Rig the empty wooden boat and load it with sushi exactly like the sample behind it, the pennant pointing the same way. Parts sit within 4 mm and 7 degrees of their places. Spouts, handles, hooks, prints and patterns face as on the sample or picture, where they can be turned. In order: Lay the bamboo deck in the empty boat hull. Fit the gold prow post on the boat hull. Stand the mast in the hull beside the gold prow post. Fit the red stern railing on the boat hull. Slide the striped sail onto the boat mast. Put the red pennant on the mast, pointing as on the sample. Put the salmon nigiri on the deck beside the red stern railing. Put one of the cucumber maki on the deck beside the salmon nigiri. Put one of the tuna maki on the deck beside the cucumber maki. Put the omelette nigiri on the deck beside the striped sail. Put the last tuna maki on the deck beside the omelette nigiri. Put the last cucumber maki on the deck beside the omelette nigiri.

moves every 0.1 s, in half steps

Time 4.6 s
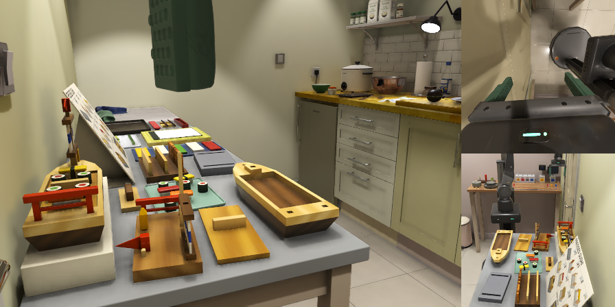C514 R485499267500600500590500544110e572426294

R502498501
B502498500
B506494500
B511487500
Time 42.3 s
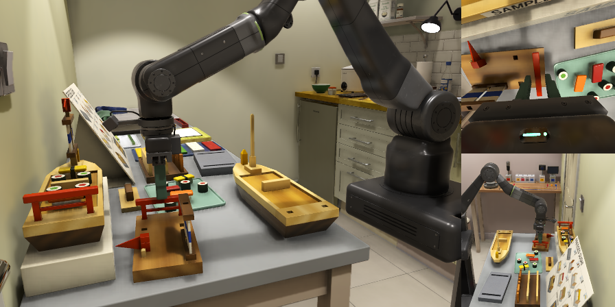C514 R463566429500600500477500597029e540457441

R502528501
R502514501
hold
R502498501
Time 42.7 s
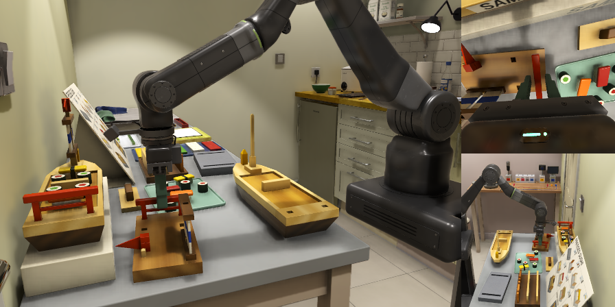C514 R463570429500600500477500597029e539459441

R502500501500500500471
hold
R502498501
hold
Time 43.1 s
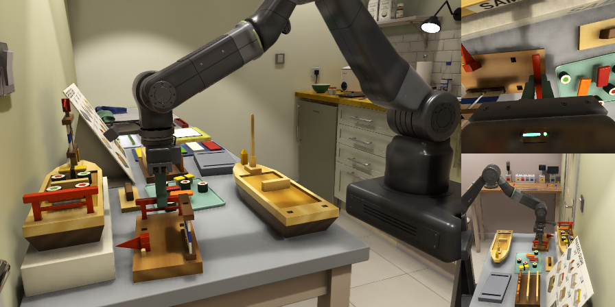C514 R463570429500600500477500597012e539459441

hold
hold
R502482501
R502454501
R523438497
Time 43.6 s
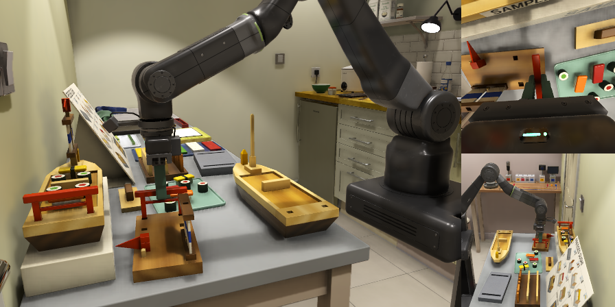C514 R463564429500600500477500597012e540457441

R562444490500498500500
R594460484500496500500
R606474482500494500500
R609482481
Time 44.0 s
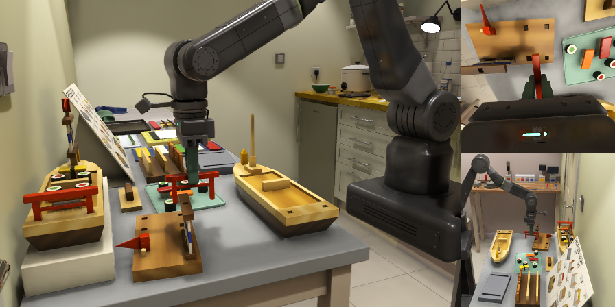C514 R483556425499600500474500597012e555445442

R612484481501496498500
R614486482501494498500
R612486481500494500500
R612486481498494499500
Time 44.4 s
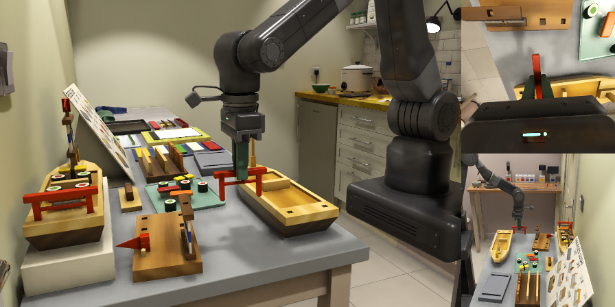C514 R507553420499600500471499596012e572435443

R611488483
R611492483501496498500
R609498481501494498500
R593508486
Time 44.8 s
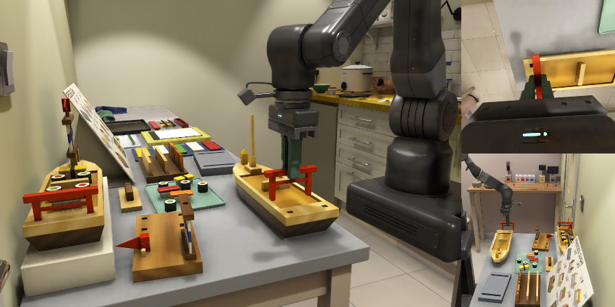C514 R530552416499600501467499594012e587429446

R561518492498498499500
R530518497
hold
hold
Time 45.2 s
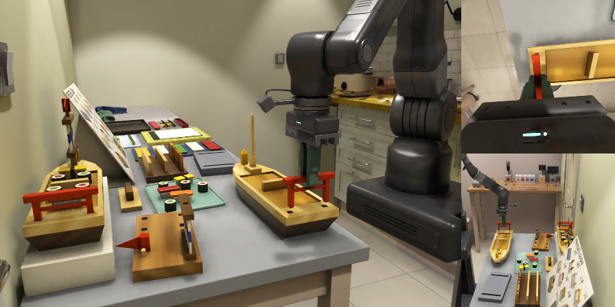C514 R536555415500600500467500594012e591429446

R501500503
hold
R501502503
R502506501500498500500
R502512501
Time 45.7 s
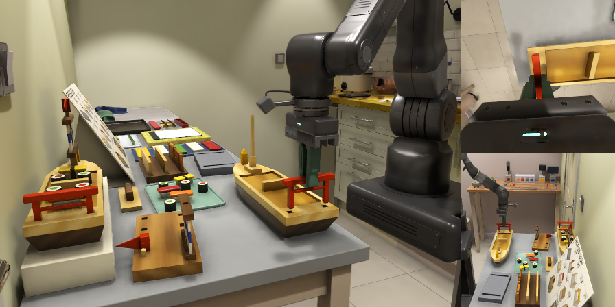C514 R536556415500600500466500594012e590429446

R501518503
R501522503
R501524503
R503526502
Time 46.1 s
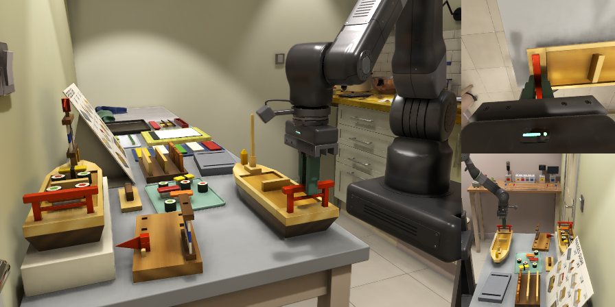C514 R535560415500600500466499594012e587430443

R503530502
R503526502
hold
R502524504
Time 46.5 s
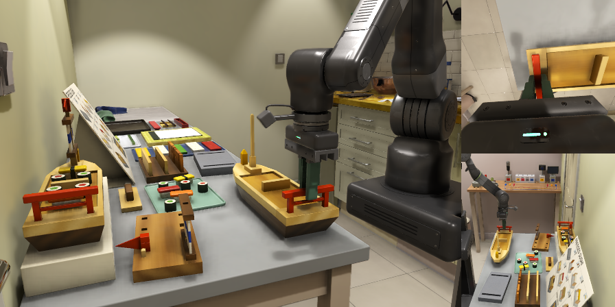C514 R536562415499600500466500594012e586431442

hold
hold
R503512502
R503504502501500498514
R503502502
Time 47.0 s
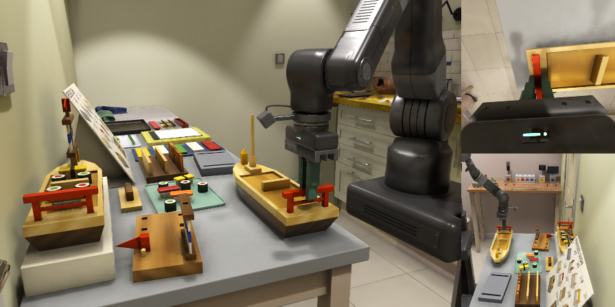C514 R536562415499600500466500594012e586431442

hold
hold
hold
R501498503
